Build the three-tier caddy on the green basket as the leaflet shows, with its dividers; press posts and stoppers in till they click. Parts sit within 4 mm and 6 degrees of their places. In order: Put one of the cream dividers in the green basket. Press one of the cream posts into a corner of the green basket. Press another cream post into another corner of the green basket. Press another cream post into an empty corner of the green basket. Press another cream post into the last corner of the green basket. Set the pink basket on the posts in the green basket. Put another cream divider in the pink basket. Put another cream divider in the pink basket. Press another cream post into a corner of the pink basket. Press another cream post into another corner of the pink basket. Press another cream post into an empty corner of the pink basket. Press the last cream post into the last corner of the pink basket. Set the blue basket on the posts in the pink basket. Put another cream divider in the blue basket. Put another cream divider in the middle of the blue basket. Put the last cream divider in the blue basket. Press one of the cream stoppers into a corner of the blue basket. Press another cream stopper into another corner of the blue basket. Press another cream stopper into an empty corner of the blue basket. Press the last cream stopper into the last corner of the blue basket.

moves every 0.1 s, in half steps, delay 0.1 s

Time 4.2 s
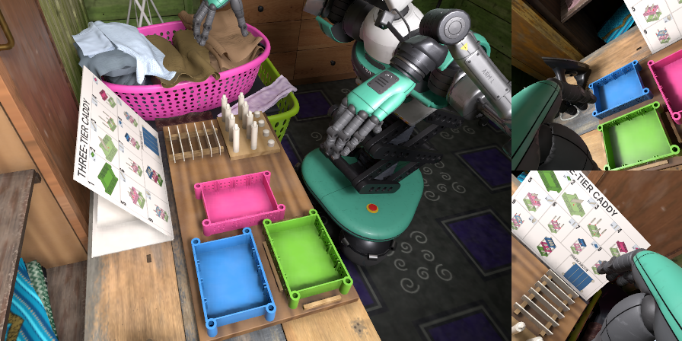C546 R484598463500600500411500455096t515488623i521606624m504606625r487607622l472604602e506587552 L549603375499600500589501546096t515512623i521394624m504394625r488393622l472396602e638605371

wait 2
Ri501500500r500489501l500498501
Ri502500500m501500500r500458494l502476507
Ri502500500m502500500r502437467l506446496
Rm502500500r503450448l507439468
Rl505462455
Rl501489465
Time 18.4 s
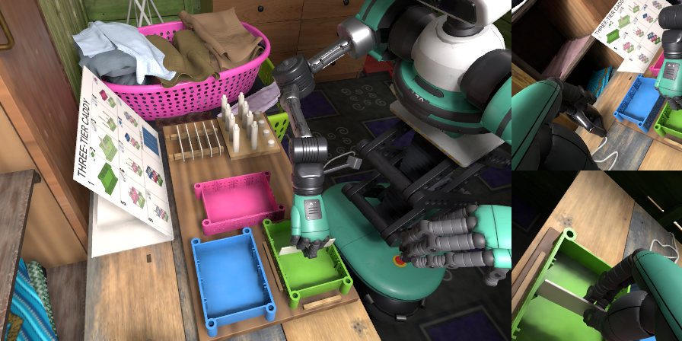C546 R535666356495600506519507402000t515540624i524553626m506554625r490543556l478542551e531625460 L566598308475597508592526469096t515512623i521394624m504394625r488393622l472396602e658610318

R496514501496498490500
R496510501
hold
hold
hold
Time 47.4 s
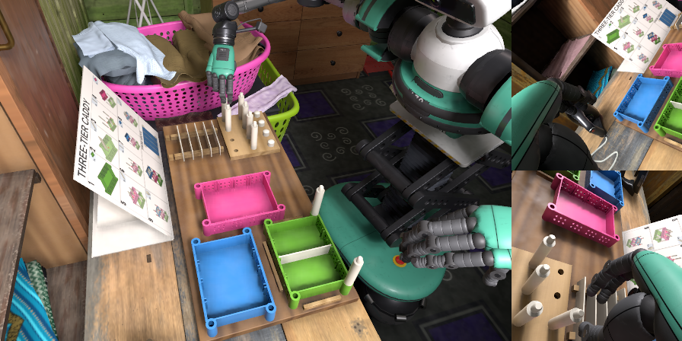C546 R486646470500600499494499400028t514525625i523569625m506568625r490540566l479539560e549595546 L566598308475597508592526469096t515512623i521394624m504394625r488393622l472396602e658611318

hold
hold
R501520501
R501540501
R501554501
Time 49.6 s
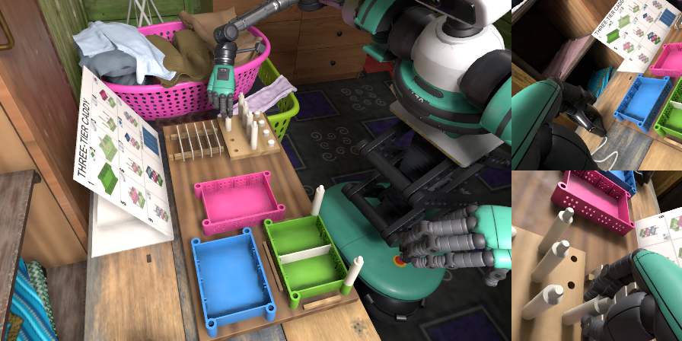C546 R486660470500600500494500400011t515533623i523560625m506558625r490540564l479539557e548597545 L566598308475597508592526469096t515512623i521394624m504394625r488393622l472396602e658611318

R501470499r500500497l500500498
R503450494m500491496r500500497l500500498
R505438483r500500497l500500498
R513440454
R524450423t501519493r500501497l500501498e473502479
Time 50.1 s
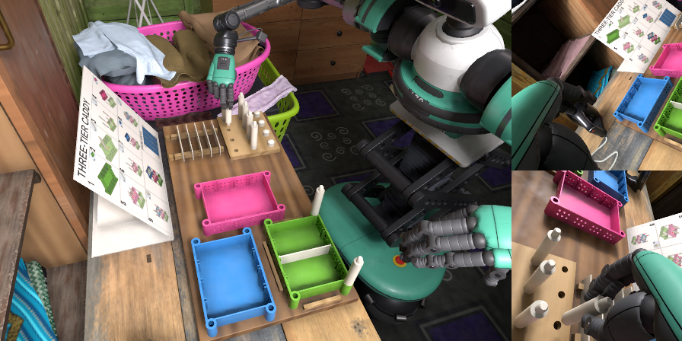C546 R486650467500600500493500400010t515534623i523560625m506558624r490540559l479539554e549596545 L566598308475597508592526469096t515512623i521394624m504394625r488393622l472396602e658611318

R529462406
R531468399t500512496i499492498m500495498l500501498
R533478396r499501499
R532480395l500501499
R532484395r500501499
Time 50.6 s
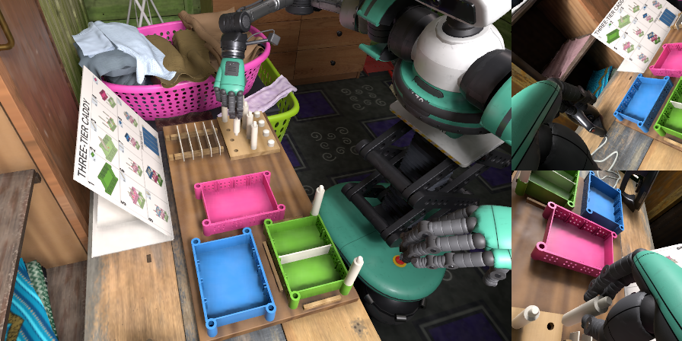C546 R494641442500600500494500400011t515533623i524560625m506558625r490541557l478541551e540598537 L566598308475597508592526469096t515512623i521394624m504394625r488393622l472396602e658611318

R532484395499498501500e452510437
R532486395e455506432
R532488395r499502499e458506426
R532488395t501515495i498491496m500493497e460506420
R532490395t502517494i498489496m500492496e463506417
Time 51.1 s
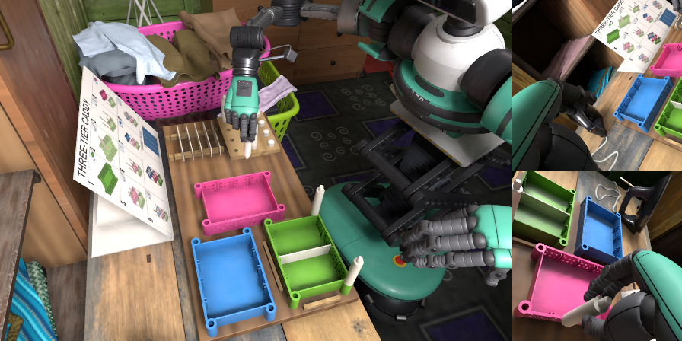C546 R503638412500600500495500400010t515533623i524560625m506558625r490543556l478541551e525601516 L566598308475597508592526469096t515512623i521394624m504394625r488393622l472396602e658610318

R532492395497500500500t502519493m500491496e469504414
R532492395e476502410
R533492396i498489496e481498407
R533492396e487496404
R532496395e494496403
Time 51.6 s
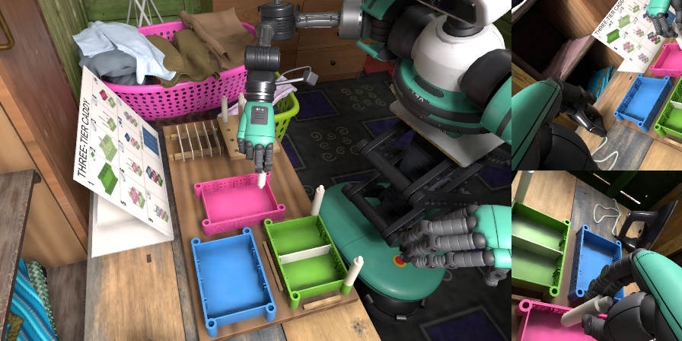C546 R511636385500600499495499400010t515534623i524560625m506558625r489543556l478541551e519601491 L566598308475597508592526469096t515512623i521394624m504394625r488393622l472396602e658610318

R531496393e501494401
R532496395
R532498395
R532502395
R532504395
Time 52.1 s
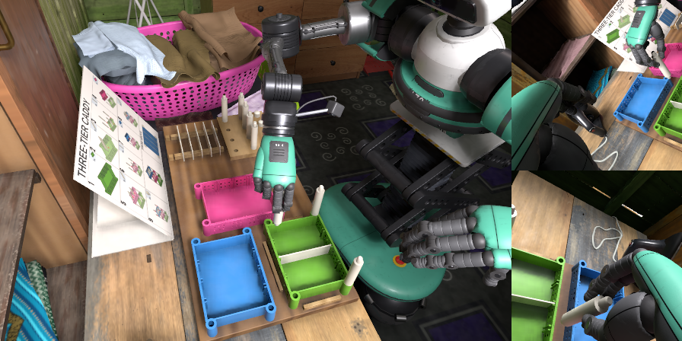C546 R519636357500600499495499400010t515534623i524560625m506558625r489543556l478541551e522600465 L566598308475597508592526469096t515512623i521394624m504394625r488393622l472396602e658610318

R531508396496500501500e538492403
R531514399e545492407
R527522412e547494417
R520528430e543490433
R511528457e528490460
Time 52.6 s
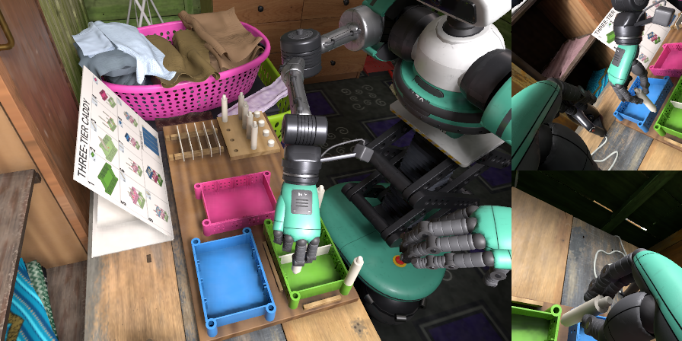C546 R526640333500600498495498400010t515534623i524560625m506558625r489543556l478541551e533598442 L566598308475597508592526469096t515512623i521394624m504394625r488393622l472396602e658610318

R502522480e514496483
R499514496e503500497
Rt501512497i498491497m500494498e499500501
hold
hold
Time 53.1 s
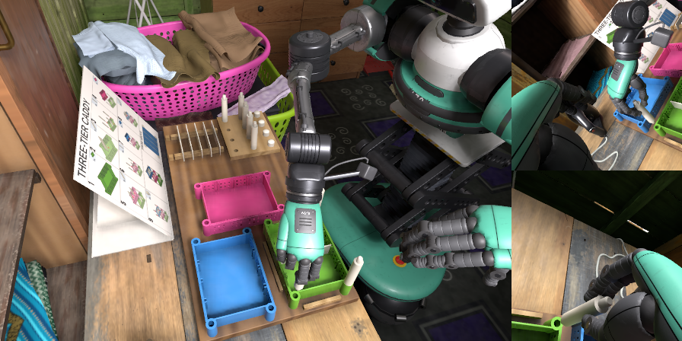C546 R527643330500600497495497400011t515533624i523560625m506558625r489543556l478541551e535597439 L566598308475597508592526469096t515512623i521394624m504394625r488393622l472396602e658610318

R500498500t502513496i499492497
hold
R501506501
R500522503503500500500
R500530503
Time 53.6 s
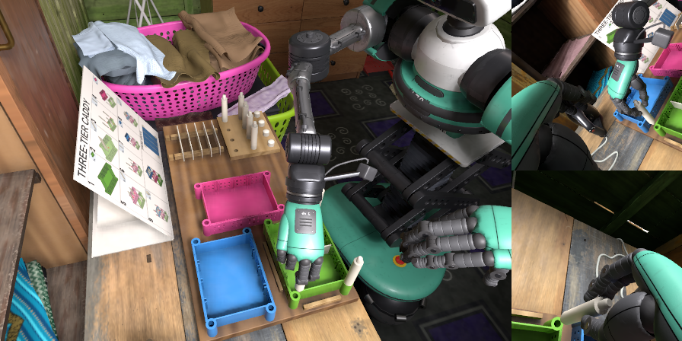C546 R527644330500600497495497400011t515533624i524559625m506558625r489543556l478541551e535597439 L566598308475597508592526469096t515512623i521394624m504394625r488393622l472396602e658610318

R499526499501500501500
R499520496
R497516494
R496514496
R499512499
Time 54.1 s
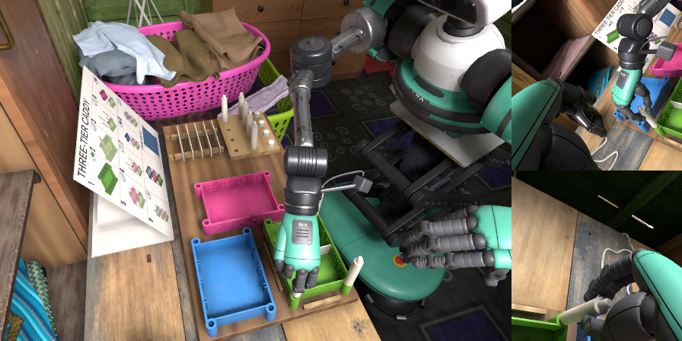C546 R526651330499600499495499400011t515533624i524559625m506558625r489543556l478541551e537600438 L566598308475597508592526469096t515512623i521394624m504394625r488393622l472396602e658610318

R500508500
R501504501
hold
hold
hold
R500504500t502519493i498489496m499492496
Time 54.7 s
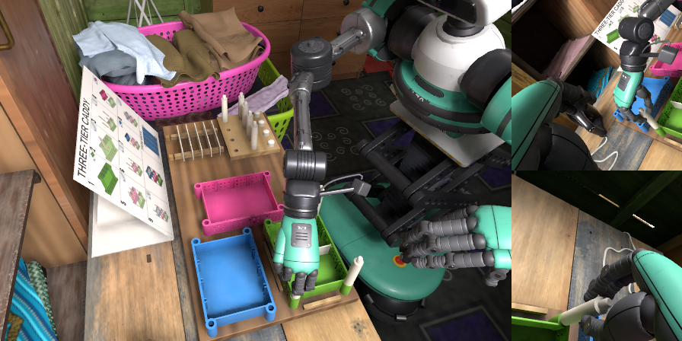C546 R526652330499600499495499400011t515533624i524559625m506558625r489543556l478541551e537601438 L566598308475597508592526469096t515512623i521394624m504394625r488393622l472396602e658610318

R500508500t502521492
R500512500t502522491i498487495m499490495
R500514500t503522492i498486495
R500516500
R500524500t503524490i497485494m500489495
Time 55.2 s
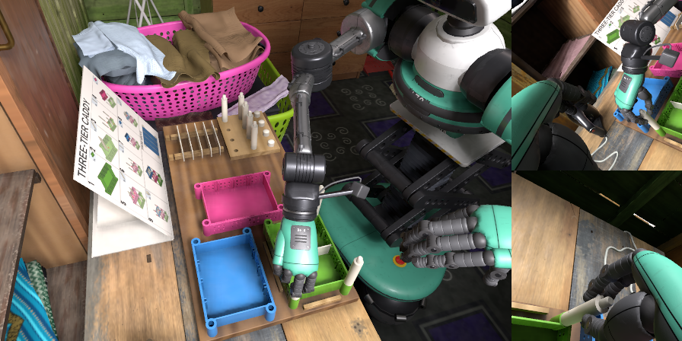C546 R526654330499600498495498400009t515534624i525559625m505557624r489543556l478541551e537602438 L566598308475597508592526469096t515512623i521394624m504394625r488393622l472396602e658610318

R500528500t504528488i496483493m500488494
R500530500t504530487i496482493m500487494
Ri496484494m500486493
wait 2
R499522501t502516495i498491497m500493497
R499514501t500501500i501500500m500499500
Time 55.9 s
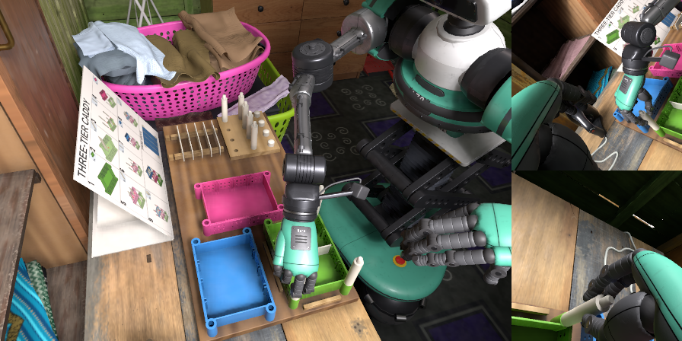C546 R526655330499600497495497400008t515534623i524559625m505556624r489543556l478541551e538603438 L566598308475597508592526469096t515512623i521394624m504394625r488393622l472396602e658611318

R499508501t500499500m500501500
R500500500t500499500i500501500m500502500
R503492500t500499499i500502499m500503500
R503490500t500498499i500503499m500504500
R500490500t501493500i500508500m500509501r500498504l500500502
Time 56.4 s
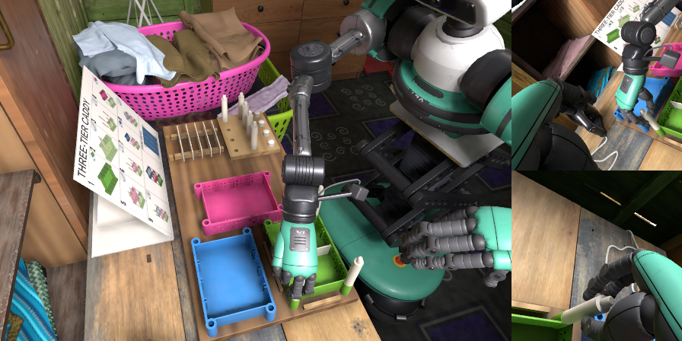C546 R526655330499600499495499400014t514531624i525561625m505558624r489543556l478541551e537603438 L566598308475597508592526469096t515512623i521394624m504394625r488393622l472396602e658610318

R500486500i499506501m501508501l500499503
R500470500t500496501m501506501r500498507l501498506
R500452503i499501500r500500504
R500436503r500500504l500500503e493464502
R497428509t500501500l500500502
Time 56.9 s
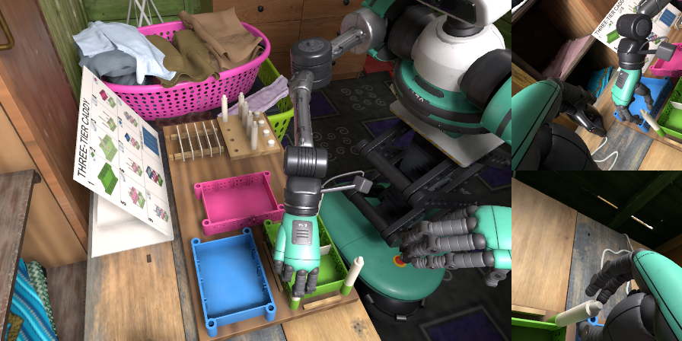C546 R526647330499600499495499400028t515525624i524568625m506568625r490541563l478539557e536598438 L566598308475597508592526469096t515512623i521394624m504394625r488393622l472396602e658610318

R489434534r500500502e470460535
R480450567e450470566
R472466592r500500501l501500501e442482592
R471478605501500499500r500499501e447492601
R468488611e454498606
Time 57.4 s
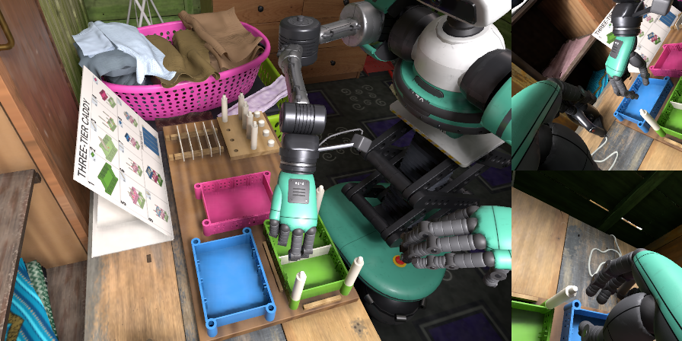C546 R523634341499600498495498400027t515525624i524568625m506568625r490541565l478539559e528592450 L566598308475597508592526469096t515512623i521394624m504394625r488393622l472396602e658610318

R468492611e462502605
R467496610e472504607
R468498611
R468498611
R468500611
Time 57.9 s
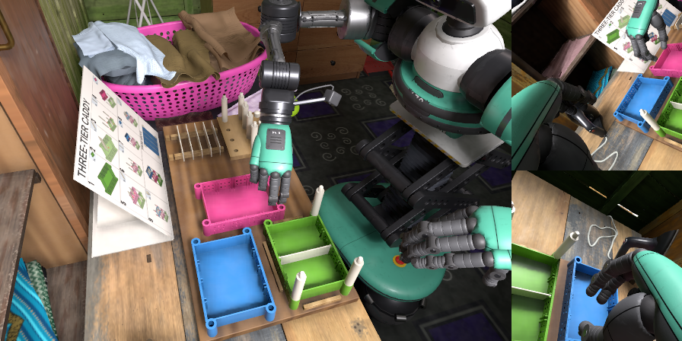C546 R514631372499600498495498400027t515525624i524568625m506568625r490540566l479539559e518593483 L566598308475597508592526469096t515512623i521394624m504394625r488393622l472396602e658611318

R467504612503500497500e505506602
R465504611e512502600
R468504611e520504597
R468502611e527506596
R468506611e533504590
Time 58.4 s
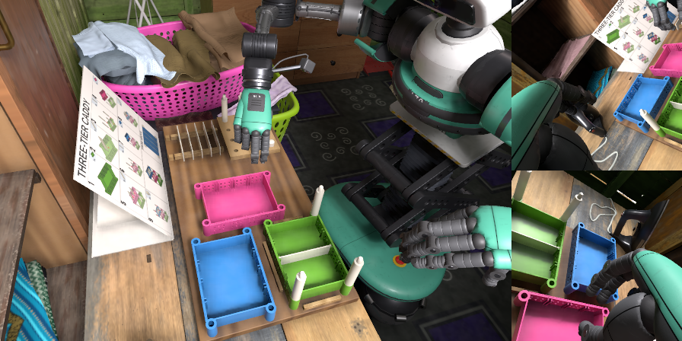C546 R506632401499600499494499400027t515525624i524568625m506568625r490540566l479539559e522594509 L566598308475597508592526469096t515512623i521394624m504394625r488393622l472396602e658610318

R467508610
R467506610
R468508611
R468508611
R467510610
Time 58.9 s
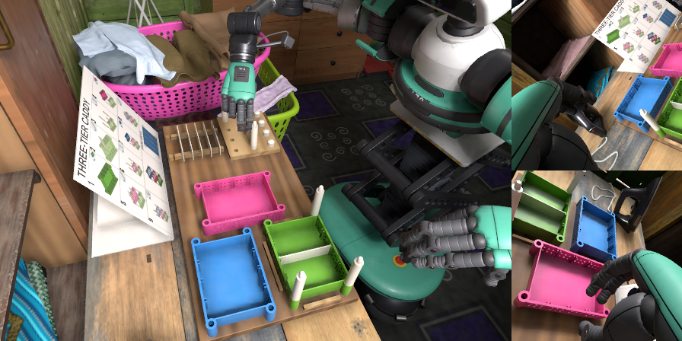C546 R498633426499600499494499400027t515525624i524568625m506568625r490540566l479539559e531595527 L566598308475597508592526469096t515512623i521394624m504394625r488393622l472396602e658610318

R468510608
R468510608
R468514608
R468516608
R468520608
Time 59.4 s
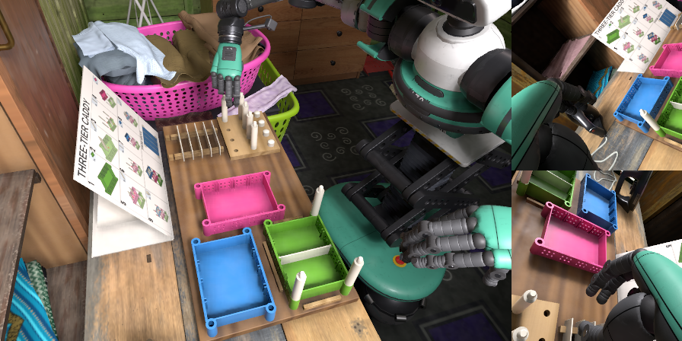C546 R489636457499600499494499400027t515525624i524568625m506568625r490540566l479539559e546594543 L566598308475597508592526469096t515512623i521394624m504394625r488393622l472396602e658610318

R469526604
R473532588
R479534571
R487532546
R495526523
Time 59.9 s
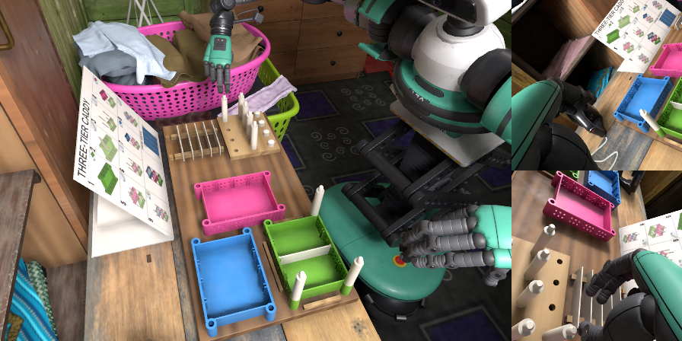C546 R483643479500600499494499400027t515525624i524568625m506568625r490540566l479539559e551593547 L566598308475597508592526469096t515512623i521394624m504394625r488393622l472396602e658610318

R499514507
hold
hold
hold
R501520499501502499500
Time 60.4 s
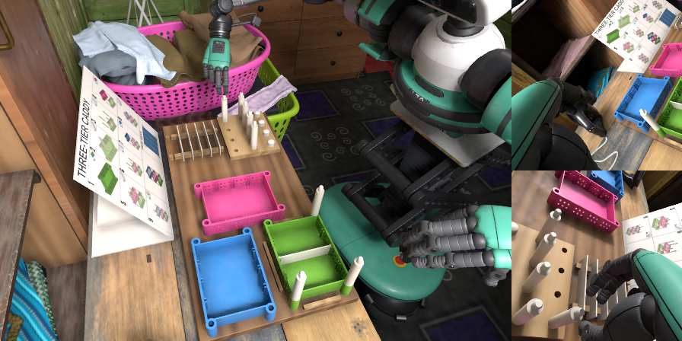C546 R482646482500600499494499400027t515525624i524568625m506568625r490540566l479539559e552593547 L566598308475597508592526469096t515512623i521394624m504394625r488393622l472396602e658610318

R501542499
R500554500
R500552503
R501544501501500501500
R501532499
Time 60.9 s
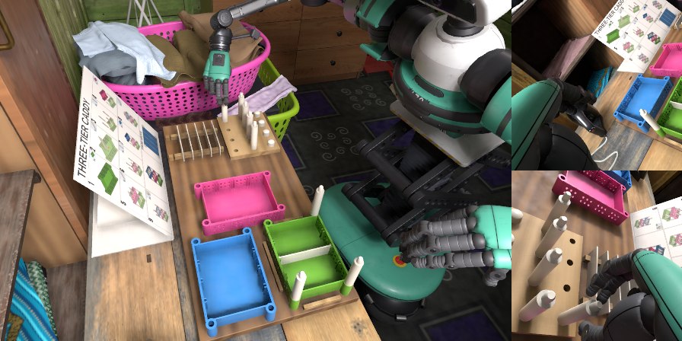C546 R482657482500600500494500400027t515525624i524568625m506568625r490540566l479539559e551594547 L566598308475597508592526469096t515512623i521394624m504394625r488393622l472396602e658610318

R501516499
hold
hold
Rt500502500i500498500m500497500
Rt500507500i500492500m500491500
Rt500510500i500489500m500495500
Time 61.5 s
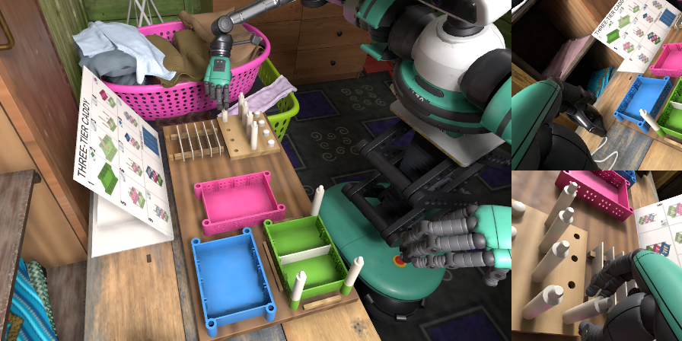C546 R482660482500600501494501400022t515528624i524566625m506564626r490540566l479539559e551595546 L566598308475597508592526469096t515512623i521394624m504394625r488393622l472396602e658610318

Rt500506500i500495500m500494499
Rt500501500i500496500m500496500
Rt501506498i499496498m500495498
Rt502515495i498492497m500493497r500500497l500500497
Rt502516495
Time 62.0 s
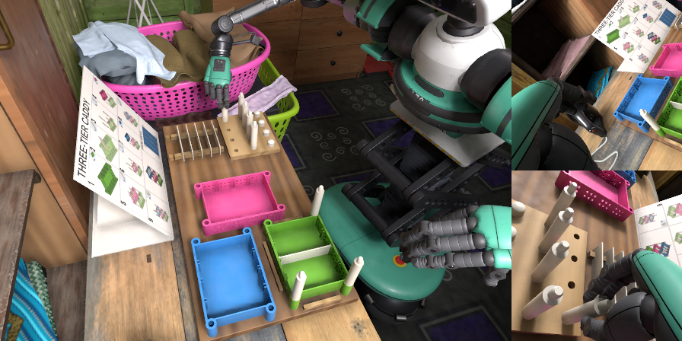C546 R482660482500600501494501400012t515532624i524559625m506559625r490540565l479539559e551595546 L566598308475597508592526469096t515512623i521394624m504394625r488393622l472396602e658610318

R500498500t502516495i498492498r500500497l501500497
R500486500m500494497r500500497l501501498
R500470500l501501498
R503448494r500500497l500500498
R507434481r500501497l500500498
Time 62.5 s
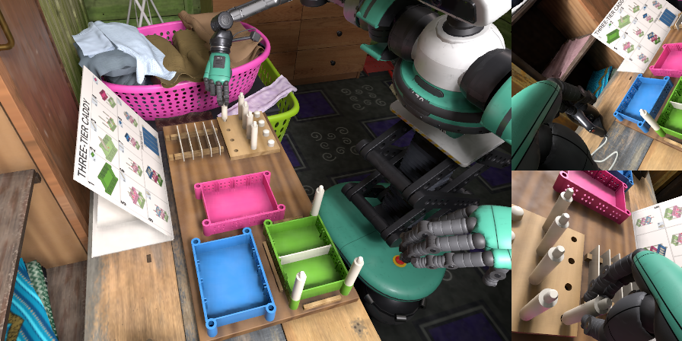C546 R482655481500600501494501400011t515533624i524560626m507559625r490540560l479540554e551594547 L566598308475597508592526469096t515512623i521394624m504394625r488393622l472396602e658610318

R515434453
R523446425r500501498l500501498
R529460406499500499500
R531468399
R532476398r500501498l500501499
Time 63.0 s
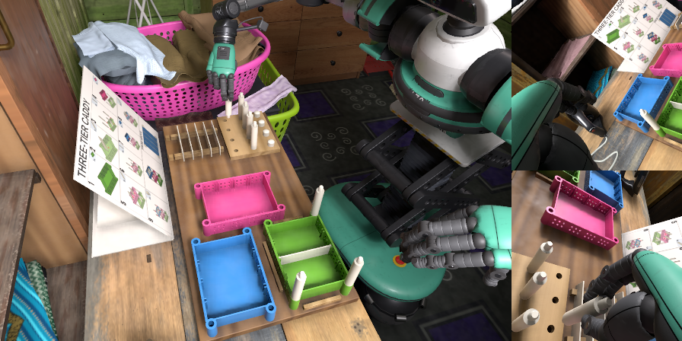C546 R487643465500600500494500400011t515533624i524560626m507559625r490541557l478541552e548594545 L566598308475597508592526469096t515512623i521394624m504394625r488393622l472396602e658610318

R532480395
R532482395497500500500
R532484395e455506454
R532486395
R532488395499498501500
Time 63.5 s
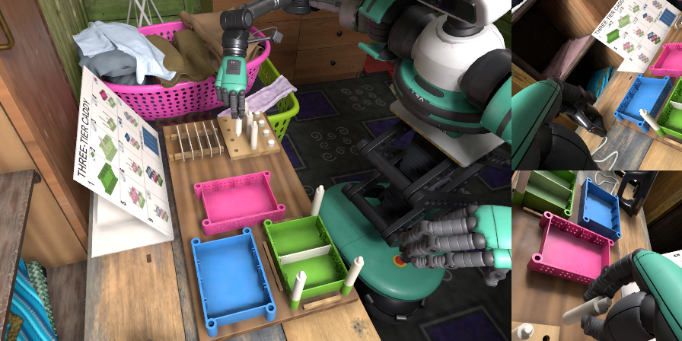C546 R496638435501600500493500400011t515533624i524560626m507559625r490542556l478542551e535597532 L566598308475597508592526469096t515512623i521394624m504394625r488393622l472396602e658610318

R535490395t502517494i499491496m499492497r500501500
R533492396t502515495i499492497m499494498
R532494395t502516495m499493497
R532496395497500500500t502518494i498490497m500492497e465502421
R532498395t502520493i498489496m500491496e470498419
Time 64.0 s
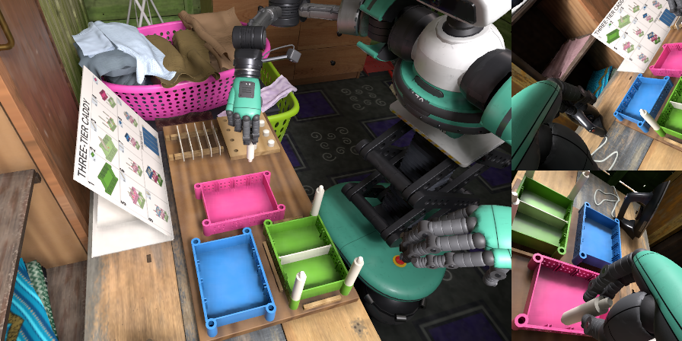C546 R504636407501600499494499400010t515534624i524560625m506559625r490543556l478542551e524600512 L566598308475597508592526469096t515512623i521394624m504394625r488393622l472396602e658610318

R532500395497500503500t502521492m500490496e474500414
R533506396i497489496e480504411
R531514399e486506411
R527522412497500500500e493508424
R521530432
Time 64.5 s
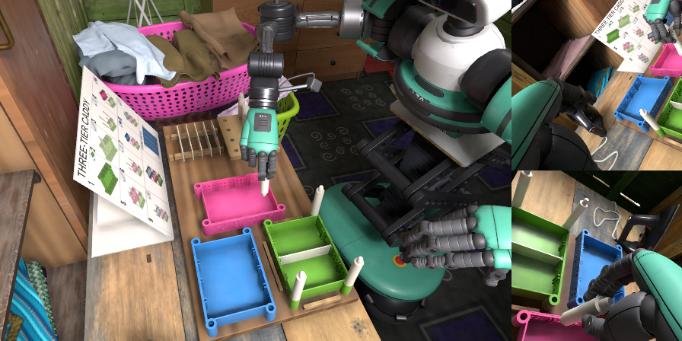C546 R512639381500600498495498400010t515534624i524560625m507559626r490543556l478542551e519601490 L566598308475597508592526469096t515512623i521394624m504394625r488393622l472396602e658610318

R513530460
R505524483
R501514496t503517494i498490497m499491496
Rt502514495i499492497m499493496
Rm499493497
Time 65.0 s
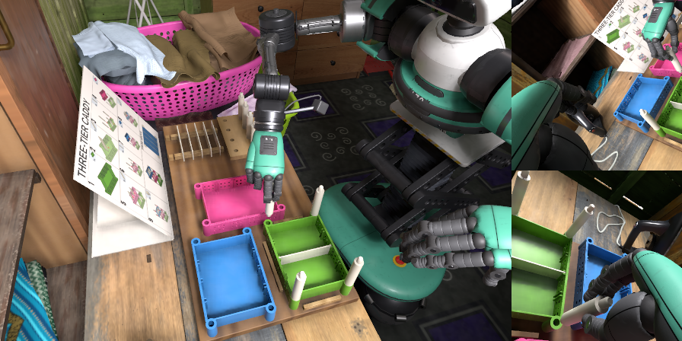C546 R514644375500600497495497400010t515534624i524560626m506559625r490543556l478542551e519603485 L566598308475597508592526469096t515512623i521394624m504394625r488393622l472396602e658610318

hold
R500502503
R503512503
R506524503
R503526500
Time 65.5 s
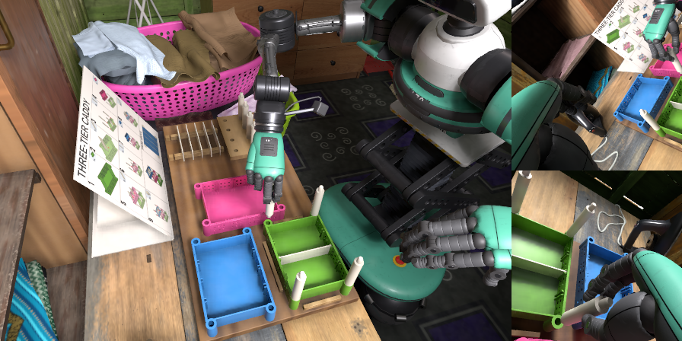C546 R514645376500600497495497400010t515534624i525559625m506559625r490543556l478542551e519603485 L566598308475597508592526469096t515512623i521394624m504394625r488393622l472396602e658610318

R497522497
R494518494
R496516496
R499514499
R500512500
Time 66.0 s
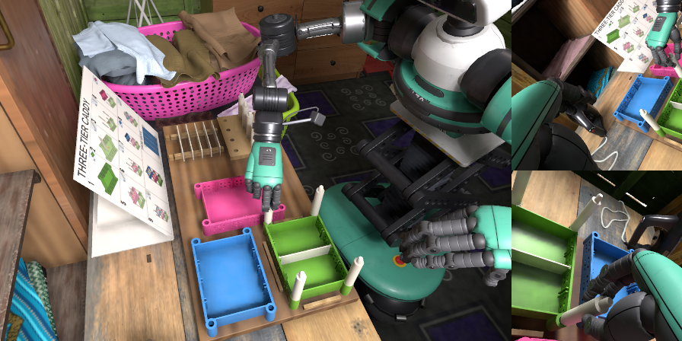C546 R513651375500600497495497400010t515534624i525559625m506559625r490543556l478542551e520606484 L566598308475597508592526469096t515512623i521394624m504394625r488393622l472396602e658610318

hold
hold
hold
R500504500t503517494i497490496m500492496
R499508501t503521492i497488496m500490495
R499514501
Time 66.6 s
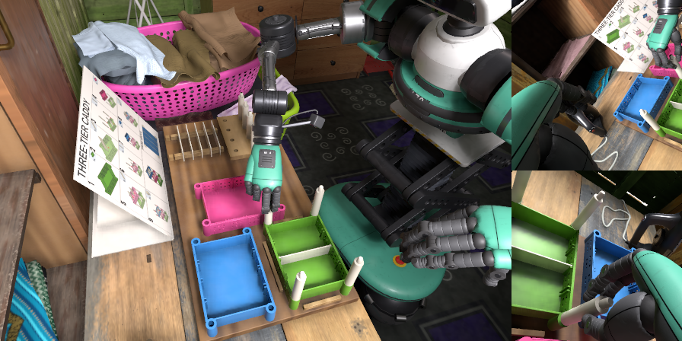C546 R513653375500600497495497400010t515534624i524559625m506559625r490543556l478542551e520607484 L566598308475597508592526469096t515512623i521394624m504394625r488393622l472396602e658610318

R500514500
R501518501t503523491i497487495m499489495
R500526503t504526489i497485494m499487494
R500530503t504528488i497483493m499486493
R499532501501500499500t505530487m500486493
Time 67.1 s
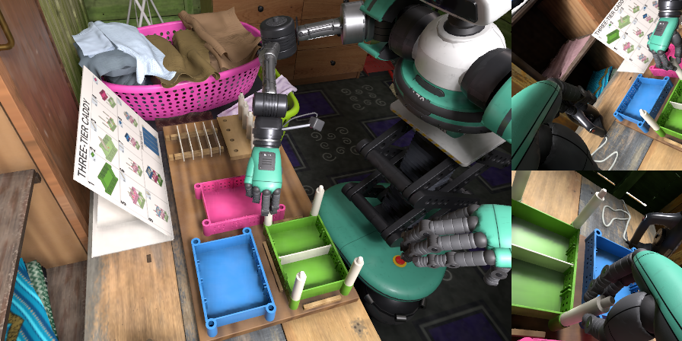C546 R513654375499600496495496400009t515534623i524559625m505558625r490543556l478542551e520608485 L566598308475597508592526469096t515512623i521394624m504394625r488393622l472396602e658610318

Rt504530487m500485493
Rt504530486
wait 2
R500524503t503523491i497488496m499489495
R500516503t501508498i499496499m500496499
R499508501t500499500i500501500m500501500
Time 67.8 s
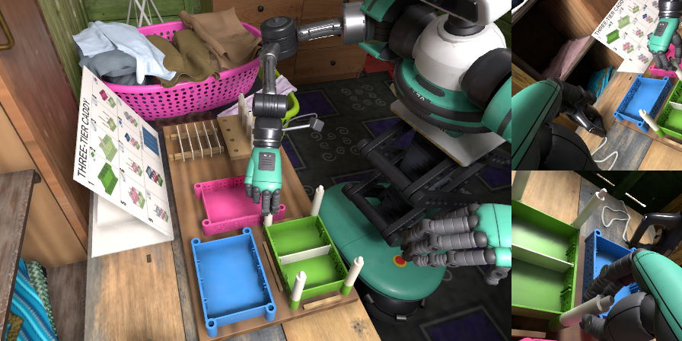C546 R513655375500600495495495400009t515534623i524559625m506558624r490543556l478542551e520609485 L566598308475597508592526469096t515512623i521394624m504394625r488393622l472396602e658611318

R499502501t500499500i500501500e499492501
R499500501t500499500i500502500m500502500
R500494503t500498500i500502500m500503500
R501492501t500495500i500505500m500507500r500499501l500499501
R500486500t500495500i499506499r500497503l500500503
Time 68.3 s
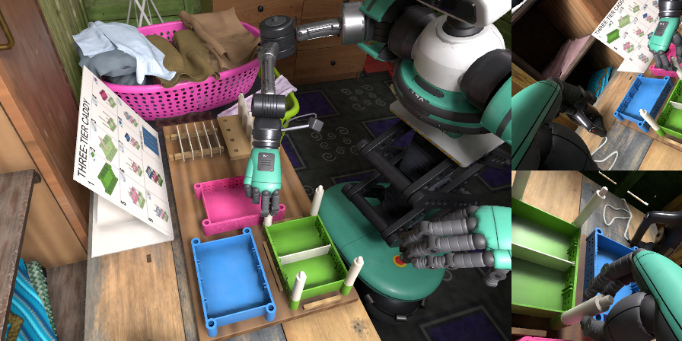C546 R513654375500600497495497400016t515531624i525563626m506561625r490543556l478542551e520607485 L566598308475597508592526469096t515512623i521394624m504394625r488393622l472396602e658610318

R500472500t500497501i499504500r500498506l501498505
R500454500m501502501r500500505l500499503
R501434501500502500500r500500503l501498505
R501424504500504500500r500500502
R502434510497512503500t500499500r500500502
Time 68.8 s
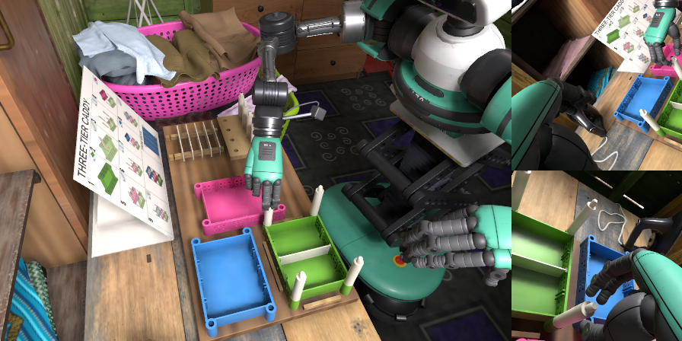C546 R513643375500600496494496400025t515527625i524568625m507567626r490541562l478539557e519602485 L566598308475597508592526469096t515512623i521394624m504394625r488393622l472396602e658610318

R503456517493520504500r500500502e498474526
R505478524492528506500r500500502l500500501
R506492528492534509500r500500502
R506502528492536509500
R506508528490536507500
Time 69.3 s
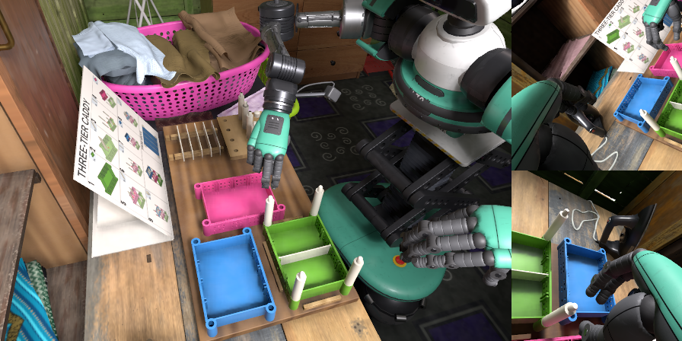C546 R514635380493599491472489405026t514526624i524568625m507567626r490540565l479539560e519599493 L566598308475597508592526469096t515512623i521394624m504394625r488393622l472396602e658610318

R506512528489536509500
R506514528489536509500
R506514528489536509500
R506518528490536507500
R508520527492536509500e501514501
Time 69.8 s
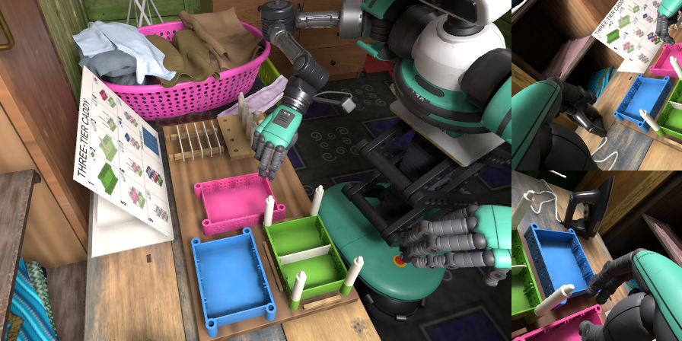C546 R515638387483597485447478418026t514526624i524568625m507567626r490541566l479539560e520602498 L566598308475597508592526469096t515512623i521394624m504394625r488393622l472396602e658610318

R508520527492536509500
R508522527492536509500
R506526528490536507500
R505530527489536509500
R506534525490536510500
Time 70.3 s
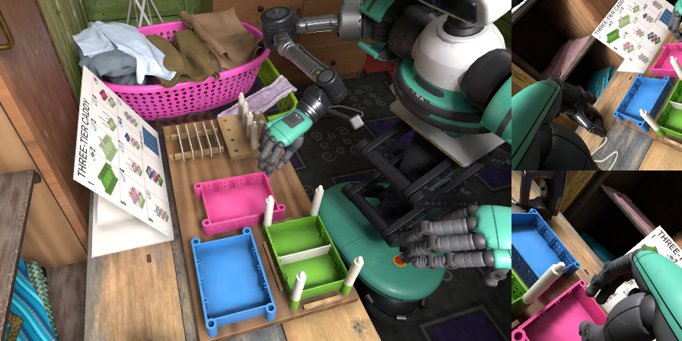C546 R516643394471594484426468441026t514526624i524568625m507567626r490541566l479539560e521608498 L566598308475597508592526469096t515512623i521394624m504394625r488393622l472396602e658610318

R506542525492536509500
R506550525492534509500e507534476
R506560523493530507500e510534479
R506562517494524506500e511536483
R503552511497514503500e510528490
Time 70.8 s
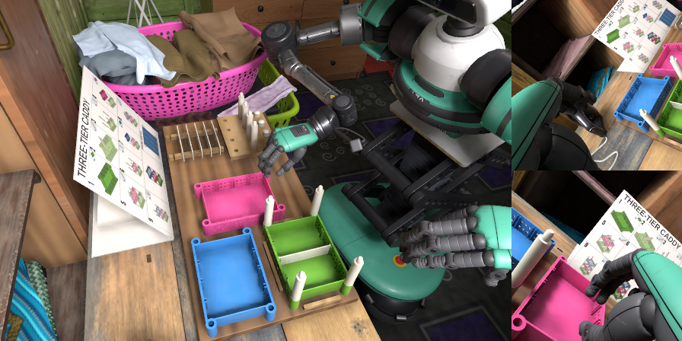C546 R517656401459590487414457471026t514526624i524568625m507567626r490541566l479539560e524619492 L566598308475597508592526469096t515512623i521394624m504394625r488393622l472396602e658610318

R501536504
R500516500
R500506500500500500500
hold
hold
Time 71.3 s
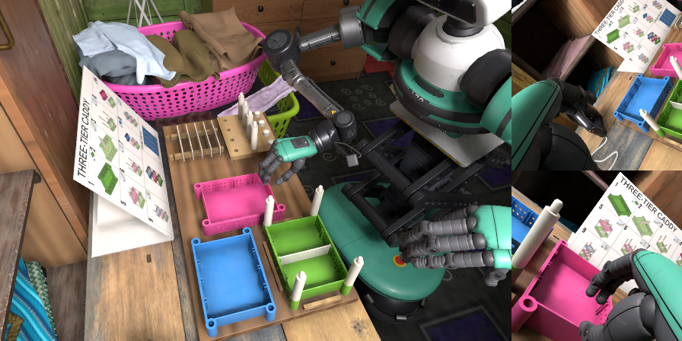C546 R517662402457590488414456475026t514526624i524568625m507567626r490541566l479539560e525621491 L566598308475597508592526469096t515512623i521394624m504394625r488393622l472396602e658610318

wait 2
R500514497
R499530496
R500542497
R500540497499500499500
R500534500
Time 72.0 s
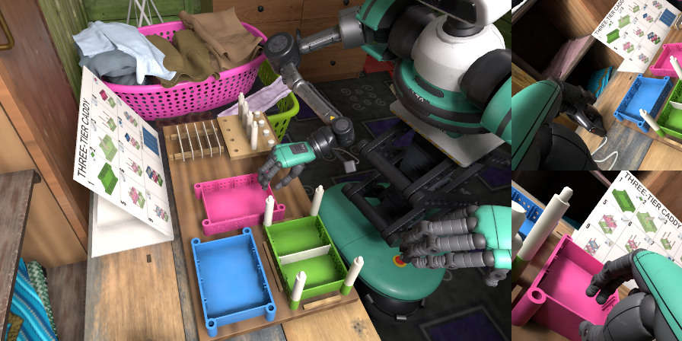C546 R517669401458590488414456475026t514526624i524568625m507567626r490541566l479539560e526625491 L566598308475597508592526469096t515512623i521394624m504394625r488393622l472396602e658610318

R500524500e503504497
hold
R500502500
hold
hold
Rt501503500i500497500m500496500
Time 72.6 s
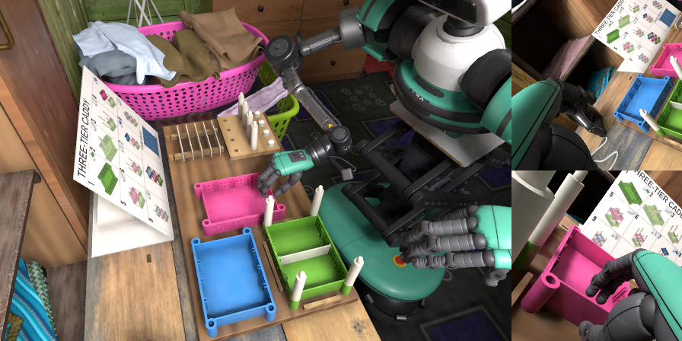C546 R517673401458590488413456475026t514526624i524568625m507567626r490541566l479539560e526625491 L566598308475597508592526469096t515512623i521394624m504394625r488393622l472396602e658610318

Rt501506500i500495500m500494500
Ri500495500m500494500
Rt500505500i500494500m500494500
Rt500505500i500494500m500494500
Rt500505500i500494500m500494500
